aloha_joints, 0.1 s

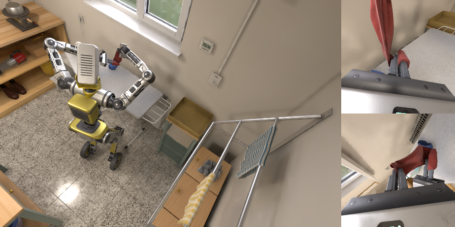R joints 130 29 -104 97 -80 42 138, 519 22 1164, 59 58 -56, -59 -17 -79, 5. L joints -40 136 37 120 114 0 164, 486 70 1032, 53 -72 -44, -85 -46 -28, 4. Torso joints 330. Base. Camera -681 -676 2195, 60 6 -80, 33 -93 18
[-0.696, 2.375, 0.645, 2.094, 1.985, 0.004, 2.856, 0.03, 2.272, 0.511, -1.807, 1.692, -1.392, 0.735, 2.405, 0.04, 0.330, 0.000, 0.000, 0.000]

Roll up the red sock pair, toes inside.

[-0.707, 2.365, 0.663, 2.089, 2.097, -0.017, 2.965, 0.00, 2.261, 0.515, -1.813, 1.705, -1.410, 0.709, 2.429, 0.00, 0.330, 0.000, 0.000, 0.000]
